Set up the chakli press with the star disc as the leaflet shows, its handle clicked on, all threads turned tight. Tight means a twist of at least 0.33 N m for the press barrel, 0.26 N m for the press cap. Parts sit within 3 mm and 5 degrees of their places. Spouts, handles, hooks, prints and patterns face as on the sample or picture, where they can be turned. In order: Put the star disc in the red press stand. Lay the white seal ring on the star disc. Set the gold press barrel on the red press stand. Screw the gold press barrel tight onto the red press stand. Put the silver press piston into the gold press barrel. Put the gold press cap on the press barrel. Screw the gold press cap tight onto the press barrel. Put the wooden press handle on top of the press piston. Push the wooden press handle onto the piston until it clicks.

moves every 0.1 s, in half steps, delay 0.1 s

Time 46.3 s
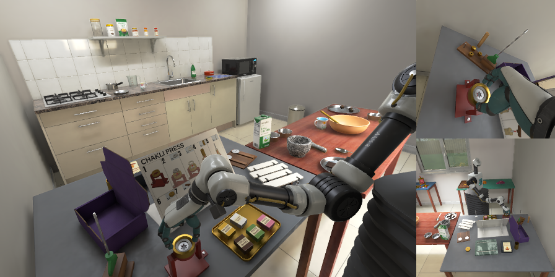C524 R475618352500600500401500483053t515513625i524581626m506581626r490541566l479539559e575590359

hold
R502492498
R502482498
R502468498
R502452500
R502448500
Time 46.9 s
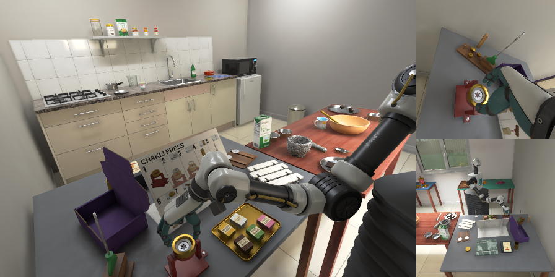C524 R475615352500600500401500483055t515512625i524582626m506581626r490541566l479539559e574590358

R502456498
R502472498
hold
hold
hold
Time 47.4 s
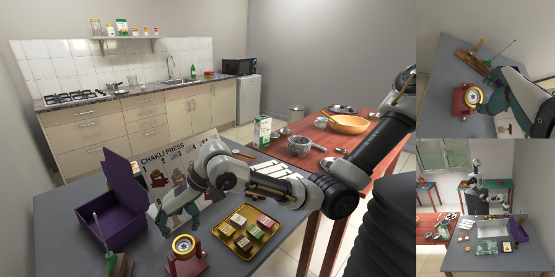C524 R475608352500600500401500483055t515512625i524582626m506581626r490541566l479539559e572588358

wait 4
R504472504t500499500i500501500m500502500
R507448514498504502500
R511440547498510502500
R517454581498516500500
R520460605500518498500
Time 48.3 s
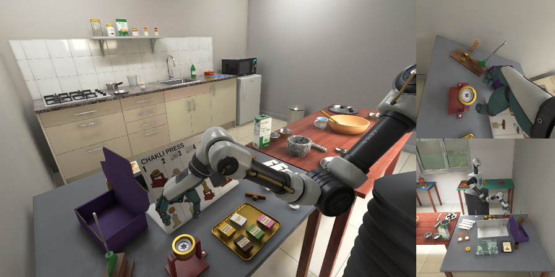C524 R476600358499600500401499487057t515511625i524583626m506583626r490541566l479539559e571587360

R520460609498520498500
R520460609498520500500
R520460609498520500500
R520460609500520500500
R518460609500522500500
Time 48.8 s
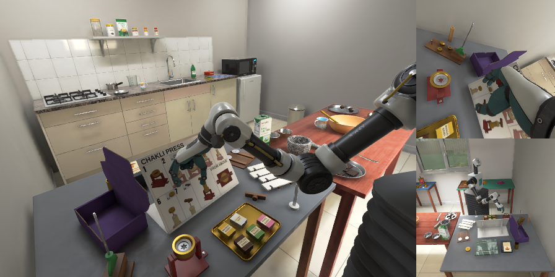C524 R481591385500600498400500504057t515511625i524583626m506583626r490541566l479539559e570588381

R516462609498522500500
R514462609498520498500
R512462611498520498500
R510462612500522498500
R508464610500522500500
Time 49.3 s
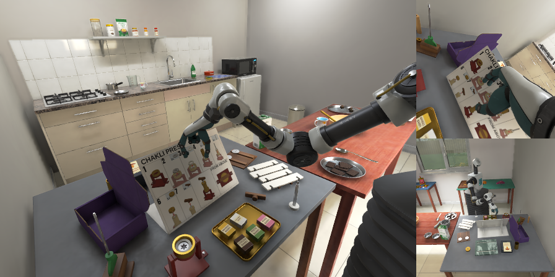C524 R484582412500600497402501522057t515511625i524583626m506583626r490541566l479539559e573581407

R506462612500522500500
R506464610500520500500
R508464610500520498500
R512464609498520500500
R518462609498522500500
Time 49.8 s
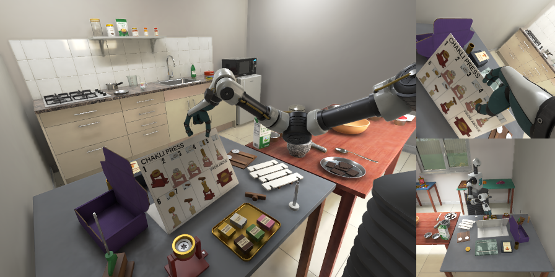C524 R485574440501600496408502539057t515511625i524583626m506583626r490541566l479539559e576569425

R524464609500520502500
R530466606500520502500
R536466606500518502500
R540466606500518502500
R542466606500518504500
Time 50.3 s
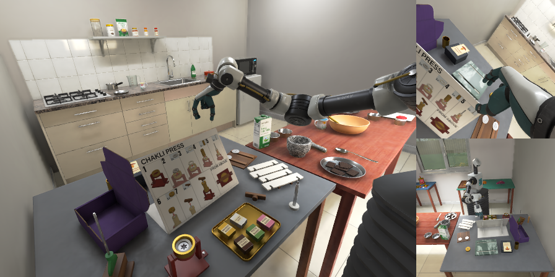C524 R492567467499600494415502553057t515511625i524583626m506583626r490541566l479539559e582556438

R544468604500518504500
R544470596500516504500
R539474584500514502500
R528478561500512502500
R518484539500508502500
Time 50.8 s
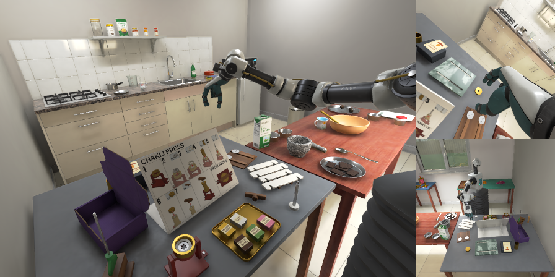C524 R500561489496600494423501564057t515511625i524583626m506583626r490541566l479539559e590545447

R509492516
hold
hold
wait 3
R506498496
hold
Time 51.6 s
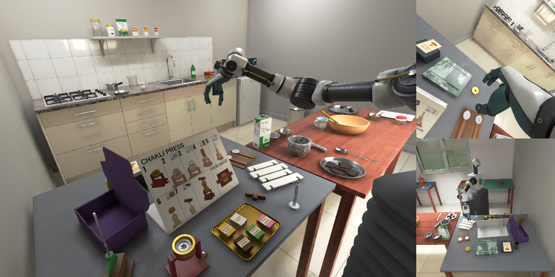C524 R502559495495600494425500566057t515511625i524583626m506583626r490541566l479539559e590543447

R506496496
hold
hold
hold
B502500501
B508499504
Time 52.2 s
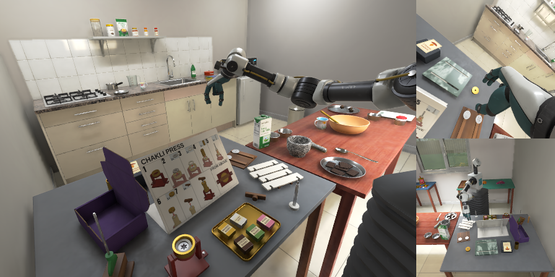C524 R502560494495600494425500566057t515511625i524583626m506583626r490541566l479539559e591543448

B516499507
B525498511
B533498515
B540497519
B545497521
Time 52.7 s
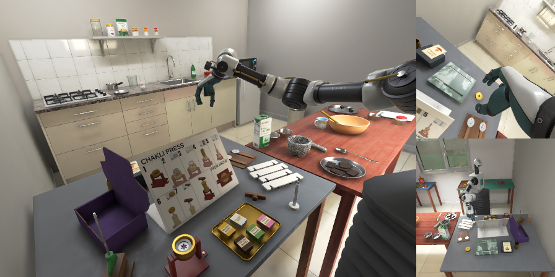C524 R489559489495600494423500564057t515511625i524583626m506583626r490541566l479539559e577543445

B548497522
B549497523
B548497523
B547497523
B544497521
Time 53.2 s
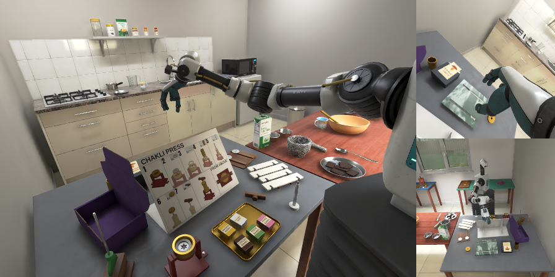C524 R450560473496600494418500557057t515511625i524583626m506583626r490541566l479539559e543543437

B540497519
B533497516
B525498512
B518499508
B509499504
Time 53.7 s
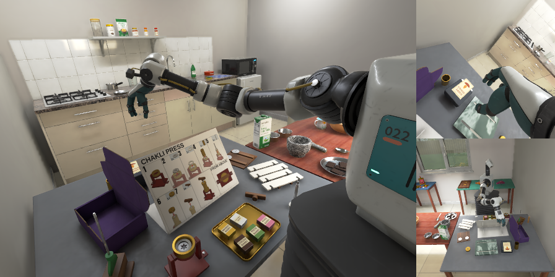C524 R421560458496600494415500552057t515511625i524583626m506583626r490541566l479539559e518542428

hold
B500500500
B501500500
B503500501
B504500502
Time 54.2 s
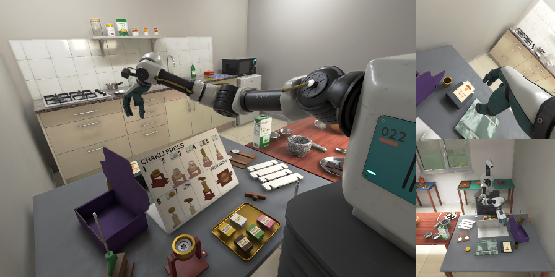C524 R419559457496600494414500551057t515511625i524583626m506583626r490541566l479539559e514542427

B505500503
B506499503
B507499503
B507499503
B508499503
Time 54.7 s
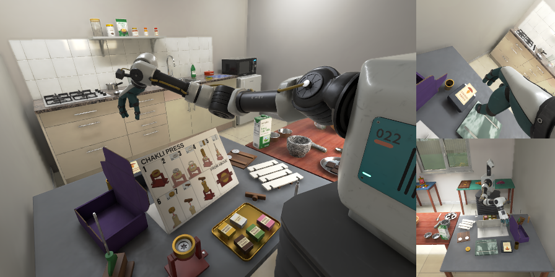C524 R415559454496600494414500551057t515511625i524583626m506583626r490541566l479539559e510543425

B509499504
B510500505
B510500505
B510499504
B510499505
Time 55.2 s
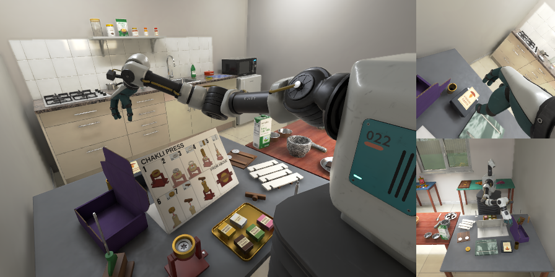C524 R408560450496600493413500549057t515511625i524583626m506583626r490541566l479539559e504543423

B510499505
B511499505
B511499505
B511499505
B511499505
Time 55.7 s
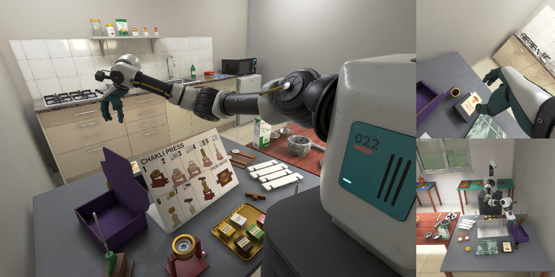C524 R401560446496600493412500548057t515511625i524583626m506583626r490541566l479539559e497543420

B511499505
B511499505
R504496498 B510499505
B510499505
B509499505
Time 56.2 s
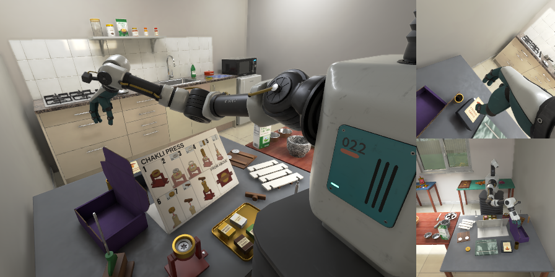C524 R393560441496600493411500546057t515511625i524583626m506583626r490541566l479539559e490543417

B509500504
B508500504
B508499503
B507499503
B506500503
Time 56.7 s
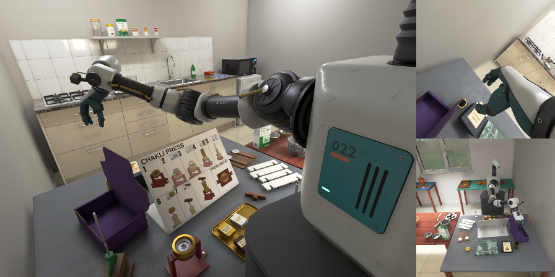C524 R386559436497600493410500545057t515511625i524583626m506583626r490541566l479539559e484543414

B505500503
hold
hold
hold
R504498498
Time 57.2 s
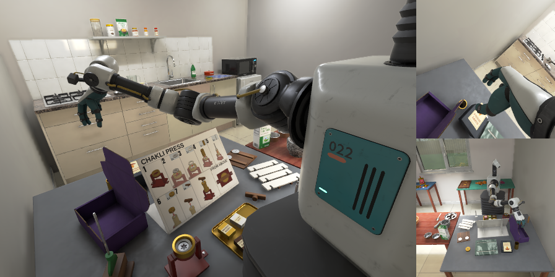C524 R385559436497600493410500544057t515511625i524583626m506583626r490541566l479539559e483543414

hold
hold
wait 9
B502500501
B509502506
B520505512
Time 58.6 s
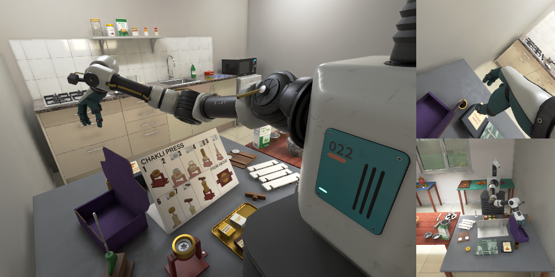C524 R385559436496600493410500544057t515511625i524583626m506583626r490541566l479539559e483543414

B529507517
B530507518
B523506514
B511503507
hold
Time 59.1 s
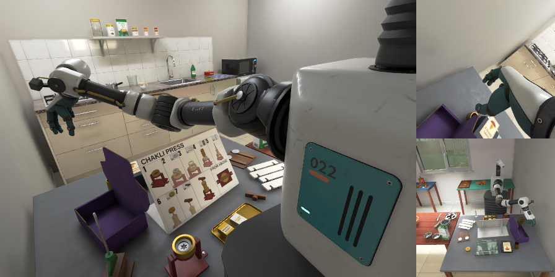C524 R369560418497600493408500540057t515511625i524583626m506583626r490541566l479539559e467543401

hold
hold
hold
hold
hold
